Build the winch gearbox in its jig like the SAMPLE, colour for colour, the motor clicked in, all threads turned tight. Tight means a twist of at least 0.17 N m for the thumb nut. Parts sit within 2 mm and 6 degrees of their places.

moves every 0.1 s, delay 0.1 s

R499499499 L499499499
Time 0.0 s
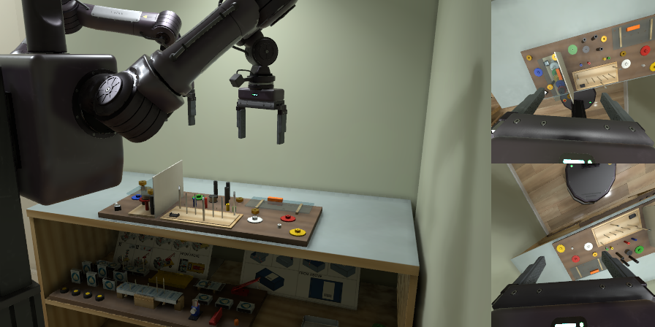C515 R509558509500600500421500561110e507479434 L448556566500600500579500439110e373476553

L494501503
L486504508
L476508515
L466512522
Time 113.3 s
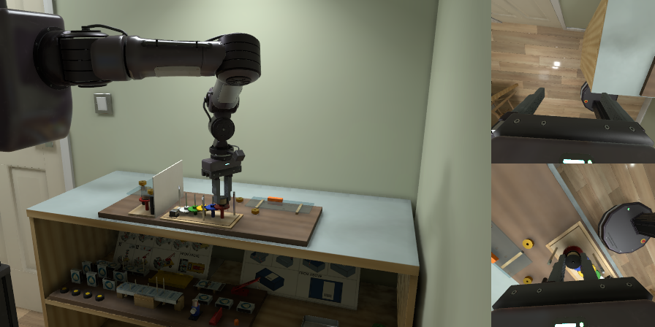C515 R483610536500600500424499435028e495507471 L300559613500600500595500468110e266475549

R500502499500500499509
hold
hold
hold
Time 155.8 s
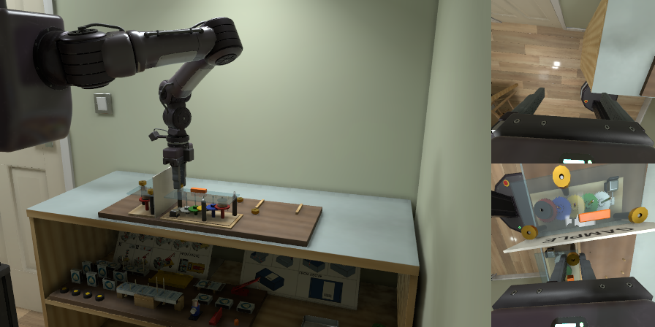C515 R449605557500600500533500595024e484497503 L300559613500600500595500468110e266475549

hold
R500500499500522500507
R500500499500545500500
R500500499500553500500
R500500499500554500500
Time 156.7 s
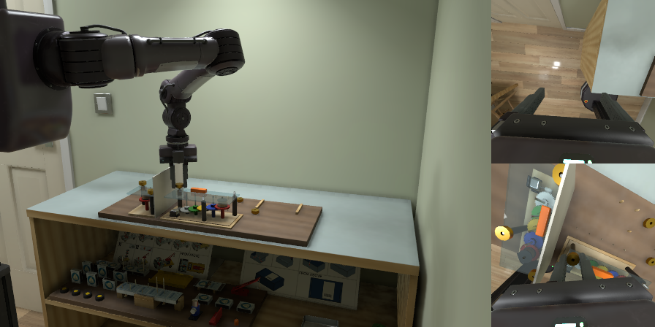C515 R449605557500600500600500508024e486504501 L300559613500600500595500468110e266476549

R501499499500554500500
R501499499500554500500e500507502
R501499499500554499500
R501499499500554499500
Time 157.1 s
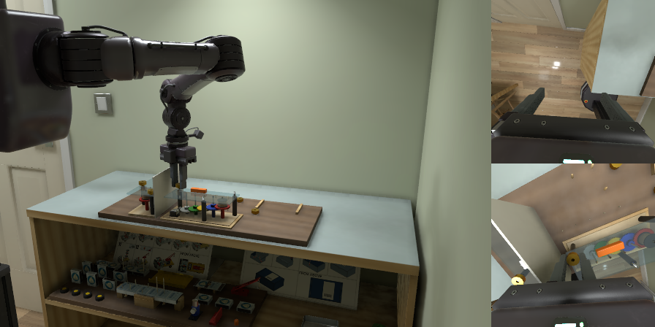C515 R448605557499600500574500433024e487507500 L300559613500600500595500468110e266475549

R502499499500553500500
R502499499500553500500e499504502
R502499498500554500500
R502499498500554500500e498499504
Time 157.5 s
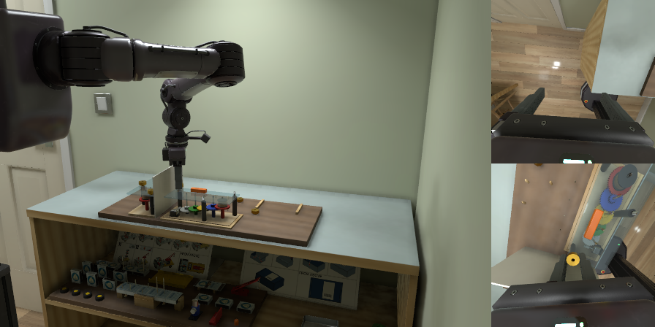C515 R448605557500600500501500400024e487510499 L300559613500600500595500468110e266476549

R501499498499554500500
R501499498499554499500
R501500498500554499500e498500504
R501499498500553500500e499494503
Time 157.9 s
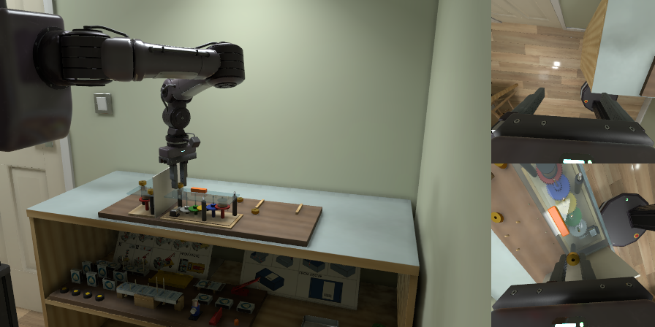C515 R448605557500600500421500439024e487511499 L300559613500600500595500468110e266475549

R501498497500553500500
R501499498500554500500
R500499498500554500500
R500499498500550500510e499504501
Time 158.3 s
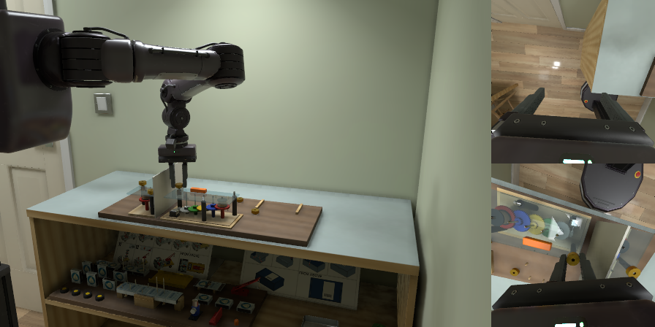C515 R448605557500600500400500506024e487512499 L300559613500600500595500468110e266476549

R500499499500532500508
R500499499500512500500
hold
R500499498500500500500
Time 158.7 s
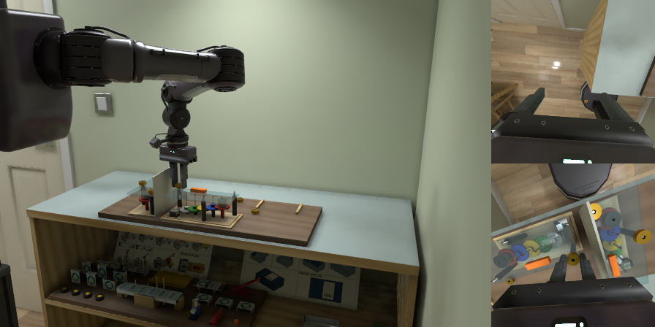C515 R449605557500600500415500553024e487513499 L300559613500600500595500468110e266475549

R500499499
hold
hold
hold
R500499498500477500500
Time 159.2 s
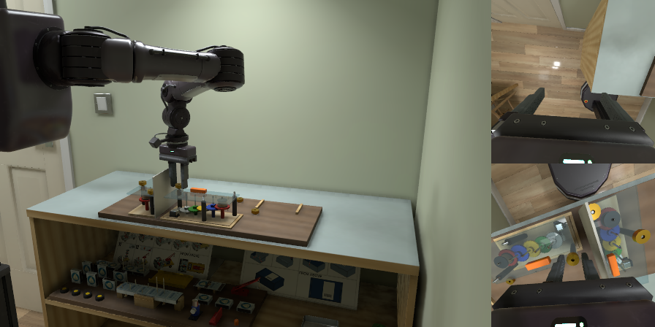C515 R448605557500600500415500553032e487513499 L300559613500600500595500468110e266475549

R500499498500454501500
R500500499500447501500e499493503
R501500499501447500500
R500499499501447500500
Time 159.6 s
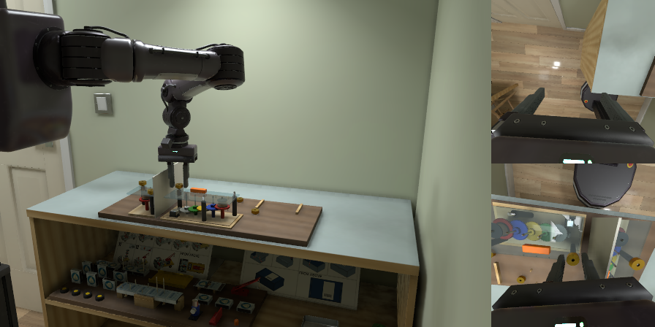C515 R448605557500600500400500491032e487511499 L300559613500600500595500468110e266475549

R500500498500446500500e498493504
R500499499500446500500
R500499499500446500500
R500500499500446500500e498492506
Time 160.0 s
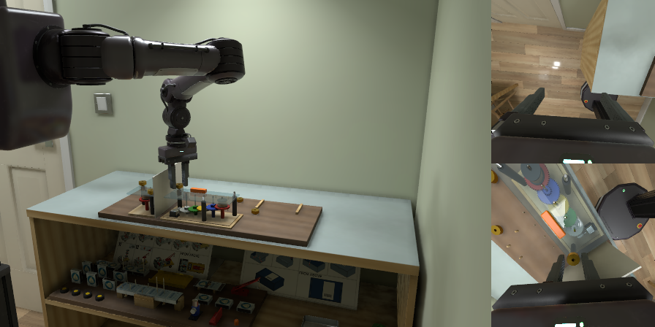C515 R448604557500600500431500428032e487508500 L300559613500600500595500468110e266475549

R500499499501447500500
R501499498501447500500
R501499498500446500500e497491505
R500499499500446500500
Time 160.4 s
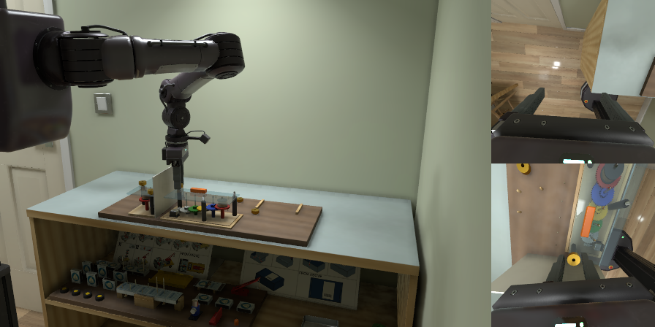C515 R448605557500600500506500400032e486505501 L300559613500600500595500468110e266475549

R500499499501446500500
R500500498500446500500e496491506
R500500499500447500500
R500500499500447501500
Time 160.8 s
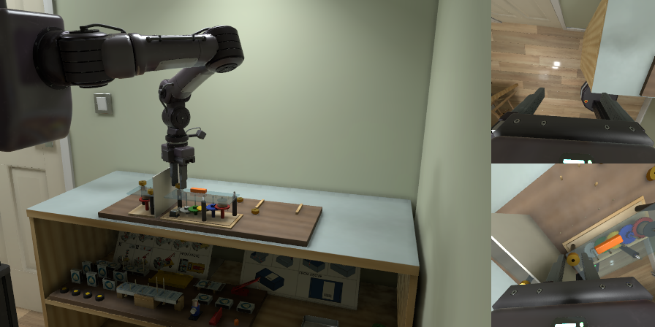C515 R448605557500600500577500437032e485501502 L300559613500600500595500468110e266475549

R501499499500446501500
R501499499501446500500e495489505
R500499499501447500500e497493503
R500499498500447500500
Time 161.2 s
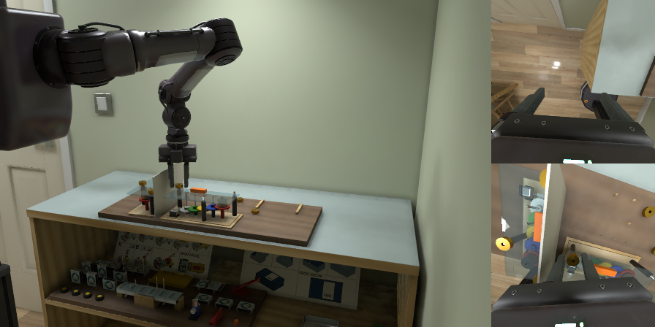C515 R448605557500600500599500514032e484497504 L300559613500600500595500468110e266475549

R500500498500446500500e498499503
R500500499500446500500e501503500
R501499499500447501500
R501499499500447501500e500501501
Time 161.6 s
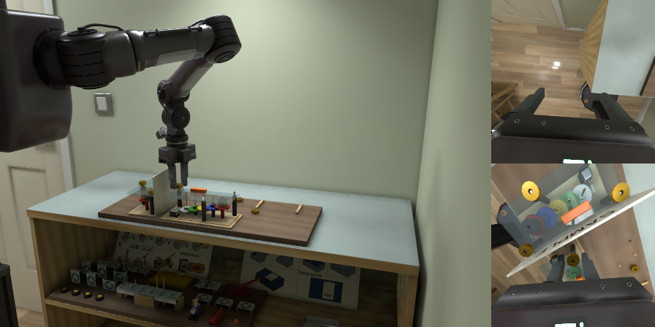C515 R448605557500600500557500582032e484496504 L300559613500600500595500468110e266476549

R500499499501446500500
R500500498501446500500
R500500498500450500500
R500499499500469500500
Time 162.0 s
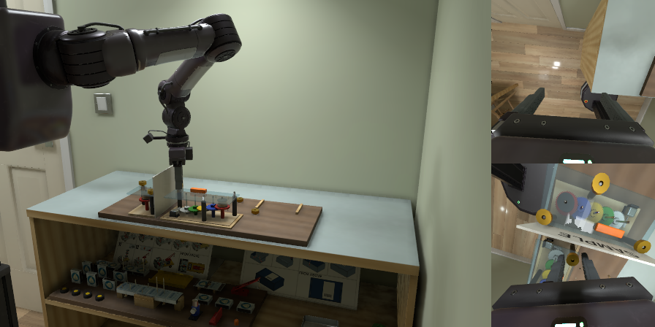C515 R448605557500600500479500598032e483495504 L300559613500600500595500468110e266475549

hold
R501500498500499500500
R501500498500500500488
hold
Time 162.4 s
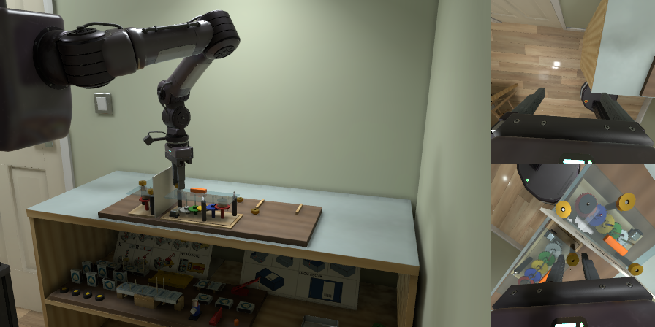C515 R448605557500600500453500588032e483494505 L300559613500600500595500468110e266475549

hold
R500499499
hold
hold
R500499499500504500500
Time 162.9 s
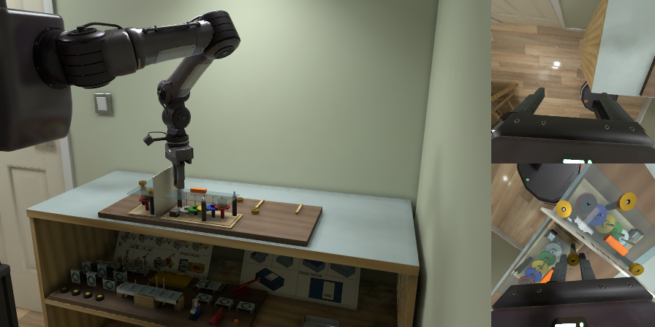C515 R448605557500600500453500588023e483494505 L300559613500600500595500468110e266475549

R500499499500523500500
R500499499500543500500
R500499499500552500500
R500499499500553500500
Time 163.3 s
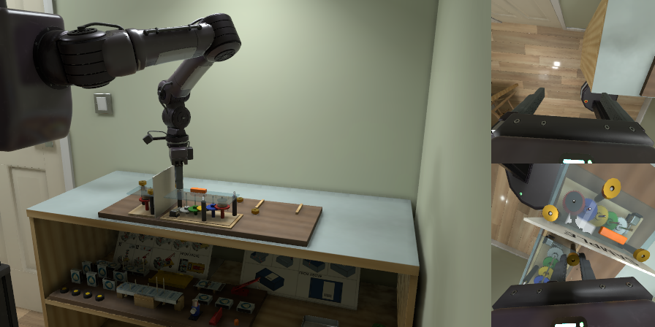C515 R448605557500600500486500599023e484496504 L300559613500600500595500468110e266475549

R500499499500553500500
R500499499500554500500e502508498
R500499499500554500500
R500499499500553500500
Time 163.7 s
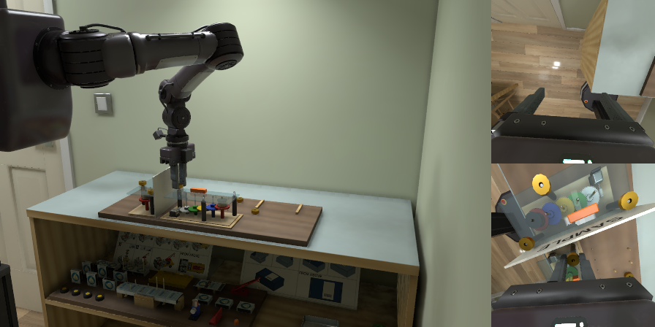C515 R448605557500600500562500578023e485500503 L300559613500600500595500468110e266476549

R500499499500553500500
R500500498500554500500e502507499
R500500498500554500500
R500500499500554500500
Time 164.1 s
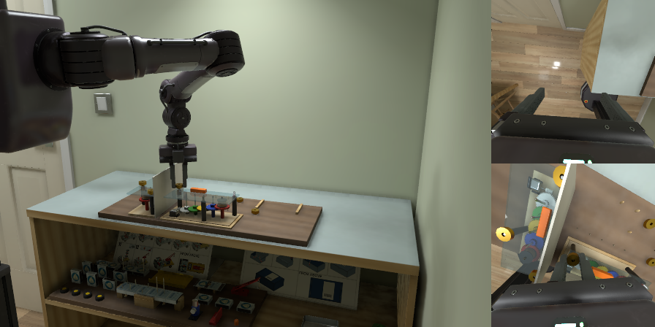C515 R448605557499600500600501508023e486504501 L300559613500600500595500468110e266475549

R500499498500553500500
R500500498500553500500
R500500499499554500500e499506502
R500500499499554500500
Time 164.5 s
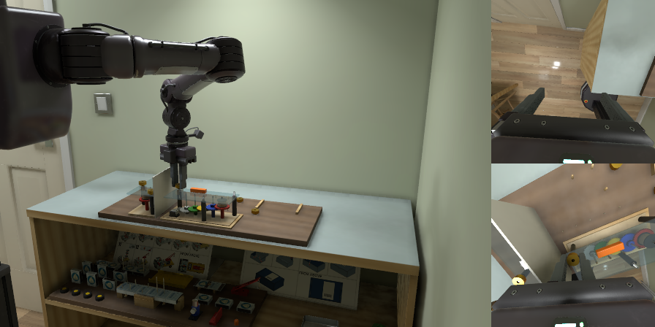C515 R448605557500600500574501432023e487508500 L300559613500600500595500468110e265475549

R500499499500553500500
R500500499500553500500
R501500499500554500500e499502502
R501500498500554500500e498497504
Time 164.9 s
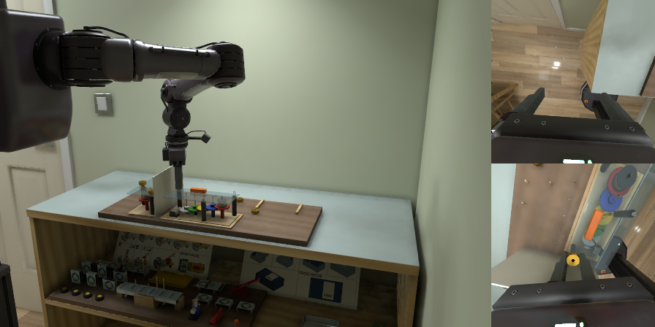C515 R448605557500600500501500400023e487512499 L300559613500600500595500468110e266475549

R501500498499553500500
R500500499500553500500e499502502
R500500499500554500500e498499504
R500500499500554500500e498499504
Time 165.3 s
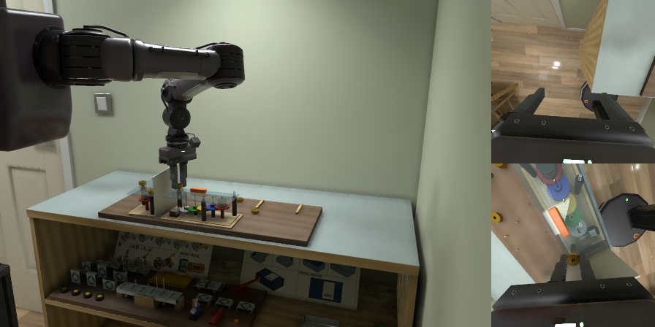C515 R448605557500600500428500431023e487511499 L300559613500600500595500468110e266476549

R500500499500554500500
R500500498500553500500e499501502
R500500498500553500500e498497504
R500500498500550500509
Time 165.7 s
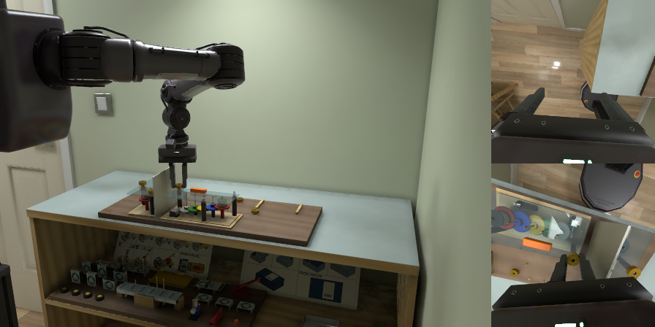C515 R448605557500600500400500506023e487511499 L300559613500600500595500468110e266475549

R500500499500532500500
R500500499500512501500
hold
R501499499500500500500
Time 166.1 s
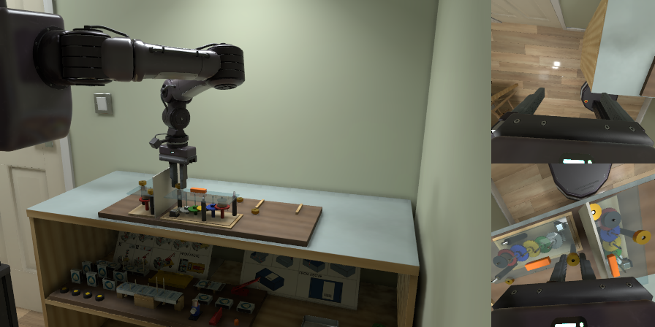C515 R448605557499600500415499553032e487512499 L300559613500600500595500468110e266475549

hold
hold
R500499498500500500500
hold
hold
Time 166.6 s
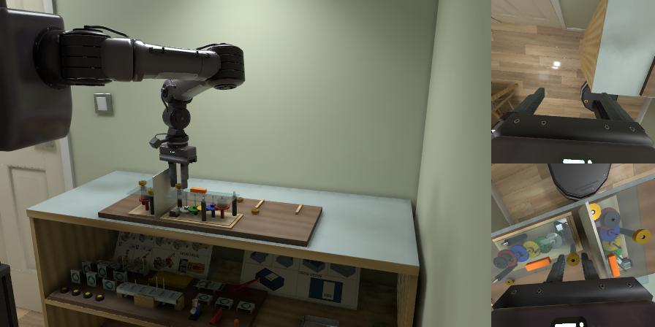C515 R448605557500600500415500553032e487512499 L300559613500600500595500468110e266475549

hold
R500500499500477500500
R500500499500454500500e498492505
R500499499500447500500
R500499499501447500500
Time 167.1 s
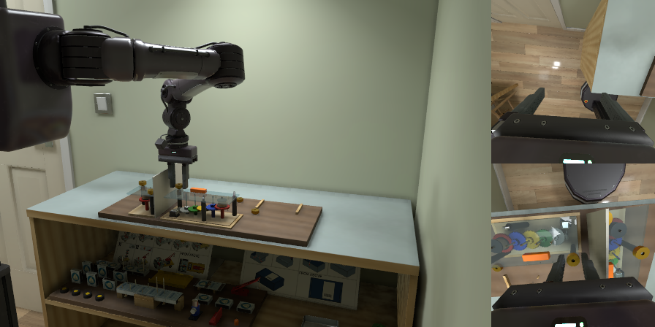C515 R448605557500600500402500521032e487510500 L300559613500600500595500468110e266475549

R500500498500446500500
R501499499500446500500e498491506
R500499499500447500500
R500499499501447500500
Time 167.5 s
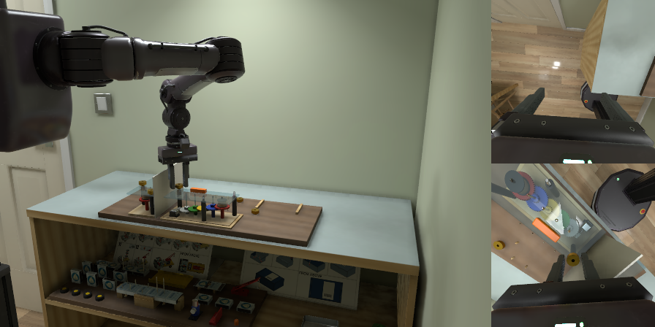C515 R448605557500600500418500443032e487507501 L300559613500600500595500468110e266475549

R500500498500446500500e498493504
R501500498500446500500
R500500499500446500500e497490505
R500499499500446500500
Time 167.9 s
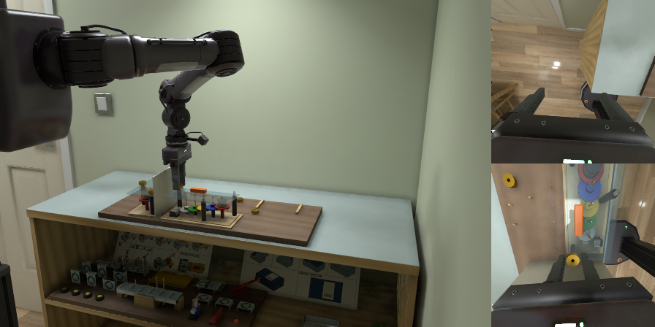C515 R448605557500600500485500401032e486504502 L300559613500600500595500468110e266475549

R500499499500447500500
R501499499500447500500e497490504
R501499499501446501500
R500499499500446501500
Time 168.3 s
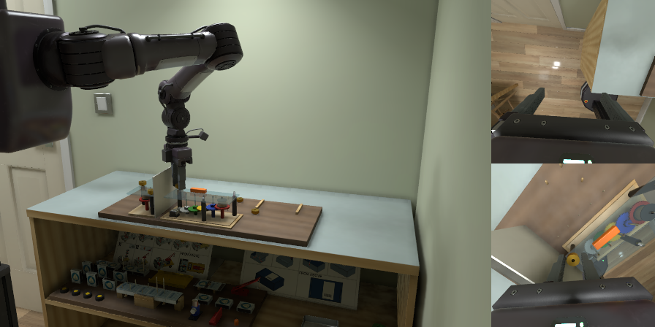C515 R448605557500600500563499422032e485499503 L300559613500600500595500468110e266476549

R500500498500447500500
R500500499501447500500
R500499499501446500500e498497503
R500499498500446500500e501503500
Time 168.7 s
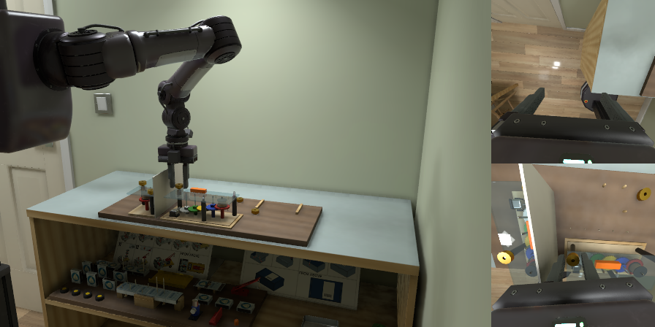C515 R448605557500600500600500503032e483496504 L300559613500600500595500468110e266475549

R501500498500446500500
R501500499500446500500e499501502
R500499499500447500500
R500500498500447500500e500503501
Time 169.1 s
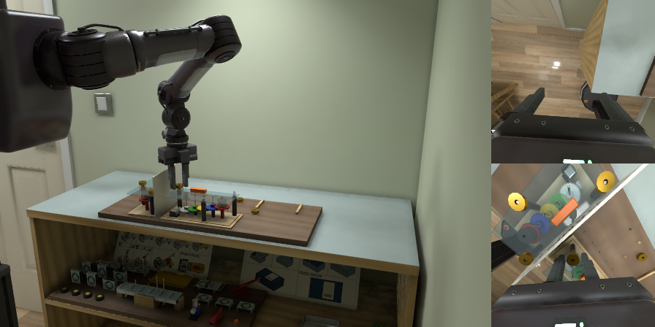C515 R448605557500600500573500569032e484496504 L300559613500600500595500468110e266476549

R500499499500446500500
R501499499500446500500
R500499499500446500500
R500500498500450500500
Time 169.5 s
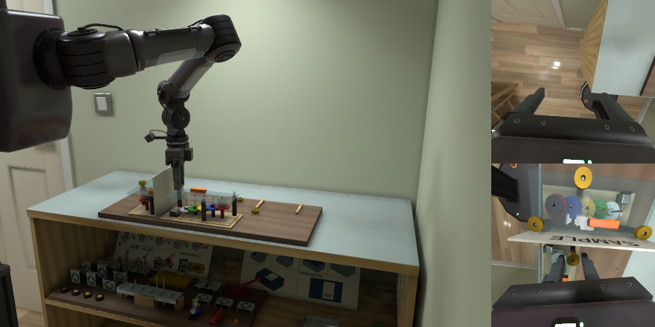C515 R448605557500600500500500600032e483495505 L300559613500600500595500468110e266475549

R500500499500470500500
R500499499500490501500
hold
R501500498500500500489
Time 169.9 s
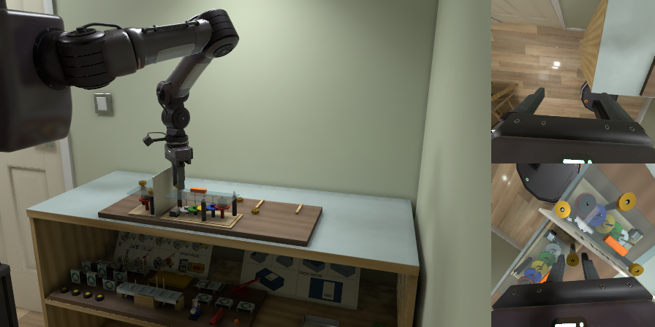C515 R448605557500600500453500588032e482493505 L300559613500600500595500468110e266475549

hold
hold
hold
hold
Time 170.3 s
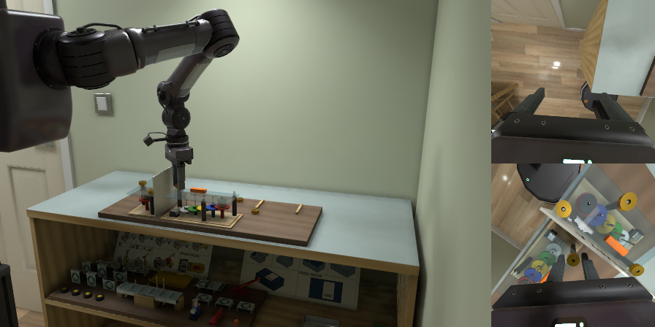C515 R448605557500600500453500588024e482493505 L300559613500600500595500468110e266475549

hold
R501499499500504500500
R500499499500523500500
R500499499500543500500
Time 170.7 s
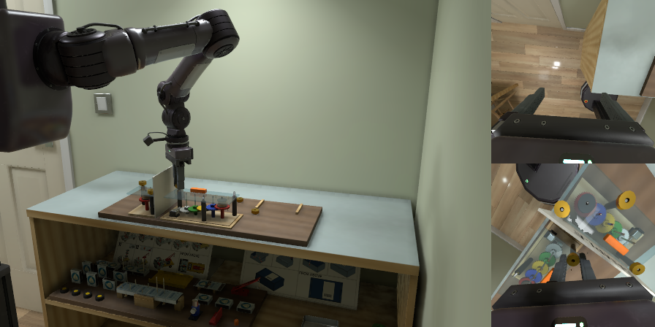C515 R448605557500600500467500594024e482494505 L300559613500600500595500468110e266475549

R500499499500552500500
R501499499500553500500
R501499498500553500500
R500499498500554500500
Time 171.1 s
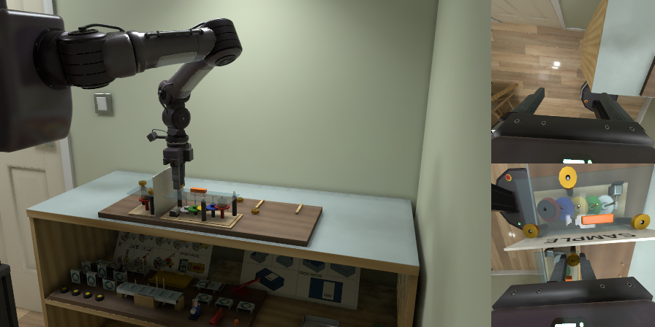C515 R448605557500600500545501589024e485499503 L300559613500600500595500468110e266475549

R500500499500554500500
R500499499500553500500e501506500
R501499499500553499500
R500500499500554499500
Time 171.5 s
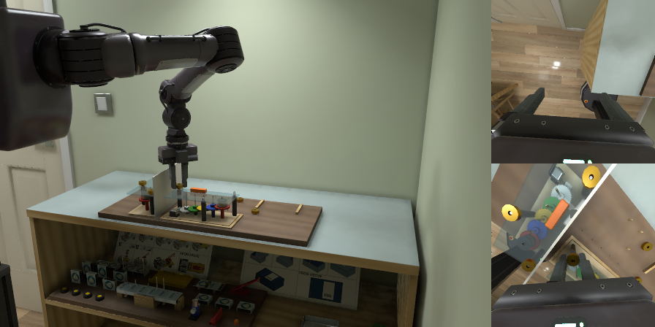C515 R448605557500600500593500538024e486502502 L300559613500600500595500468110e266475549

R500500498500554500500
R500499498500553500500
R500499498500553500500
R500499499500554500500e500507500
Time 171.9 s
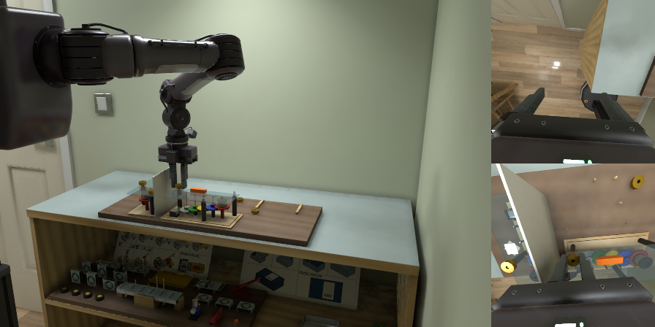C515 R448605557500600500591500458023e486506501 L300559613500600500595500468110e266475549

R500500499500554500500
R500500499500554500500
R500500499500553500500e499505502
R500500499500553500500
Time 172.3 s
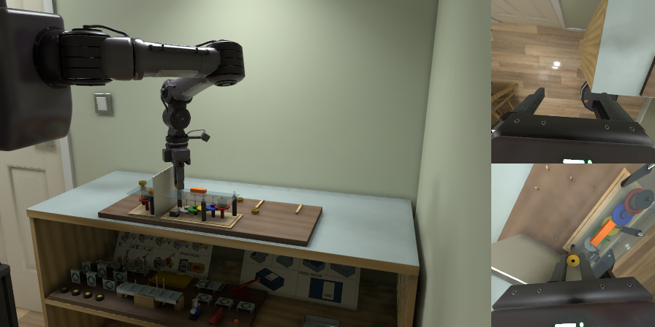C515 R448605557500600500531500405023e487510500 L300559613500600500595500468110e266475549

R500500499500554500500
R500500499500554500500e499501502
R500500499500553500500
R500500499500553500500e498503503
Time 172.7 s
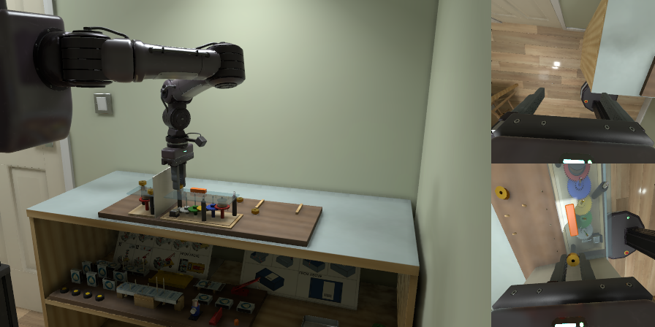C515 R448605557500600500452500413023e487511499 L300559613500600500595500468110e266476549

R500500499500554500500e498502503
R500500499500554500500e498498504
R500500499500554500500
R500500499500553500500e499503502
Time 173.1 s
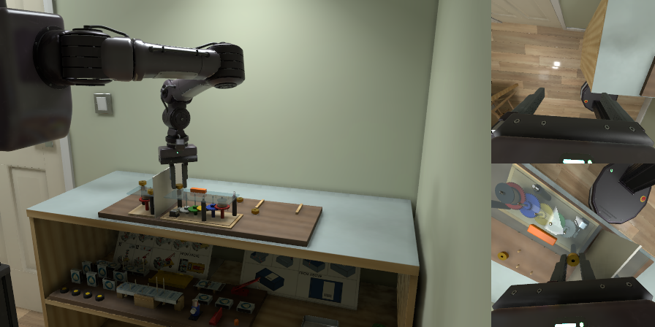C515 R448605557500600500401500486023e487512499 L300559613500600500595500468110e266475549

R500500499500553500500
R500500499500550500509
R500500499500532500500
R500500499500512500500
